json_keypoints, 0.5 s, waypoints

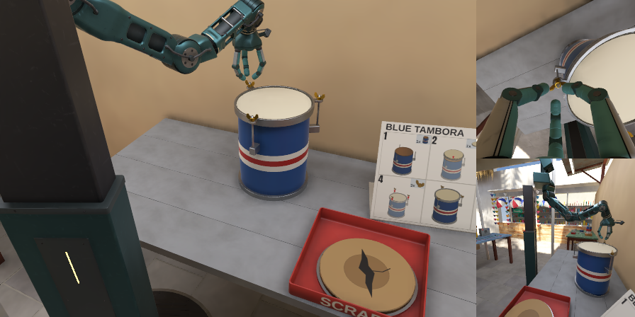R 516 -367 349, 0 -1 -100, -97 -23 0, 26, tips 0 -21 153, 19 11 152, -18 11 152. Base. Camera -722 -416 831, 83 6 -55, 5 -100 -4
{"arm": {"points": [515.7, -366.0, 468.9, 538.1, -361.7, 348.8, 493.2, -372.3, 349.0], "thumb": [0.0, -21.3, 152.5], "index": [18.5, 10.7, 152.2], "middle": [-18.4, 10.6, 152.3]}, "base": [0.0, 0.0, 0.000]}

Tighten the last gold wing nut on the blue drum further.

{"arm": {"points": [520.8, -368.7, 454.9, 539.9, -361.7, 335.0, 502.3, -375.2, 334.9], "thumb": [0.0, -17.6, 151.3], "index": [16.0, 9.2, 151.2], "middle": [-14.4, 8.3, 151.1]}, "base": [-0.1, 0.0, 0.000]}
